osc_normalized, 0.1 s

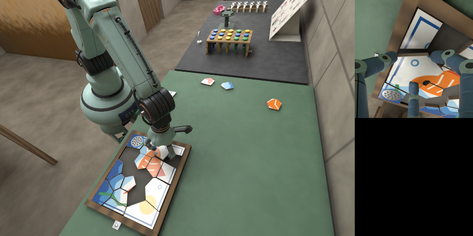R 401 -114 45, -14 -1 -99, 18 -98 -1, 58, tips 0 -36 146, 32 19 146, -32 19 146. Base. Camera 696 -305 596, -46 46 -76, 80 58 -14

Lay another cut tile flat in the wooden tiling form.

[0.003, 0.000, -0.018, 0.000, 0.000, 0.000, 0.39, 0.000, 0.000, 0.000, 0.000, 0.000, 0.000, 0.000, 0.000, 0.000, 0.000, 0.000, 0.000]
